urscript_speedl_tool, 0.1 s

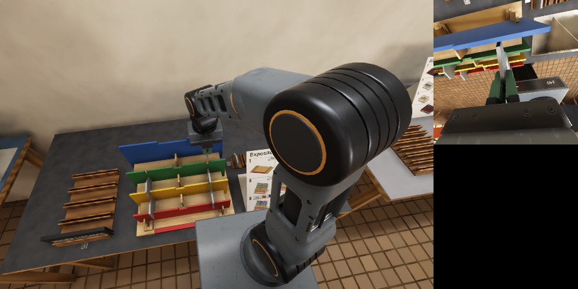R -33 521 360, 1 100 -5, 99 -1 17, 6. Base. Camera 848, 0 81 58, 100 0 0

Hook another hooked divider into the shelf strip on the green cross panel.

speedl(in_tool([0.005, -0.002, 0.100, 0.00, 0.00, 0.00]), a=5)
rq_move(255)
set_base([0.000, 0.000, 0.00])
